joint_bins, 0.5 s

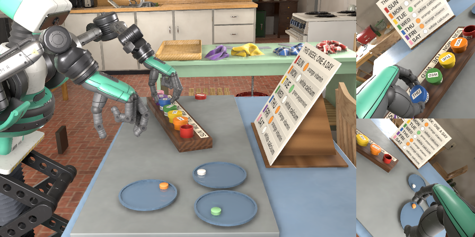R joints 116 99 -70 128 97 -78 17, 433 -335 139, 0 0 -100, 97 26 0, 55, tips 15 11 124, 24 82 125, 7 82 125, -10 40 66, -21 39 60. L joints 133 56 -102 129 74 -71 74, 493 105 75, -1 -8 -100, -100 9 0, 34, tips 15 -22 124, 23 -71 125, 5 -72 125, -10 -42 56, -22 -41 51. Torso joints 129. Base. Camera 592 -1100 434, -5 94 -33, 100 4 -3

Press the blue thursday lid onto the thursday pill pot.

128 128 128 128 128 128 128 146 128 128 128 128 128 128 128 128 128 128 128 128 128 128 128 129 119 127 126 126 118 128 51 128 128 128 128 128 128 128 128 128 128 128 128 128 128 128 128 128 128 128
